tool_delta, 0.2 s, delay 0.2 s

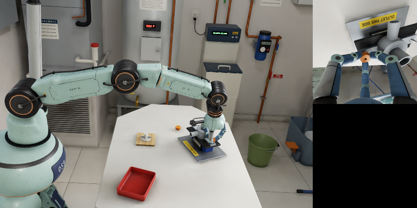R 279 711 1089, 10 97 23, 32 -26 91, 22, tips 0 -16 145, 15 12 147, -17 11 148. Base. Camera 807, 2 45 89, 100 -5 0

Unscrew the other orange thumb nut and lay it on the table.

R500500501500499401485t501508497i490487493m515491492 B500500500
